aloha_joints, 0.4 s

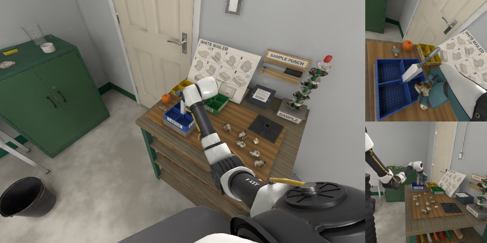R joints 28 11 85 1 -79 15, 576 -330 118, -2 1 -100, 96 -29 -2, 22, tips 15 20 125, 15 68 125, 6 45 63, -10 42 56, -22 42 51. Torso joints 445. Base. Head -24 49. Camera 65 -35 694, 60 -27 -76, -41 -91 0
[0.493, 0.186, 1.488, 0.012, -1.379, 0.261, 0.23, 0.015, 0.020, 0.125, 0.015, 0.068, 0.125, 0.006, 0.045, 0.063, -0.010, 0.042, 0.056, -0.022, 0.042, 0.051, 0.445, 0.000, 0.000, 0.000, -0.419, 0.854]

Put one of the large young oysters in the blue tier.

[0.516, 0.173, 1.447, -0.004, -1.354, 0.257, 0.07, 0.016, 0.032, 0.123, 0.017, 0.057, 0.123, 0.006, 0.044, 0.063, -0.010, 0.042, 0.056, -0.022, 0.042, 0.051, 0.445, 0.000, 0.000, 0.000, -0.418, 0.854]
